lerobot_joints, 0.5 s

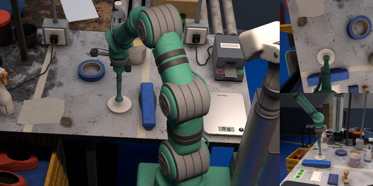R joints 65 11 34 92 -13 47 -79, 272 -458 835, 0 -3 -100, 6 -100 3, 40. Torso joints 541. Camera 186 786 2133, 0 -70 -71, -100 -4 3
{"j1.pos": 64.7, "j2.pos": 11.3, "j3.pos": 34.2, "j4.pos": 92.3, "j5.pos": -13.5, "j6.pos": 46.9, "j7.pos": -79.4, "grip.pos": 100, "t1.pos": 541.4}

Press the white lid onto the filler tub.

{"j1.pos": 64.8, "j2.pos": 11.2, "j3.pos": 34.4, "j4.pos": 92.5, "j5.pos": -13.0, "j6.pos": 46.3, "j7.pos": -79.5, "grip.pos": 100, "t1.pos": 541.4}
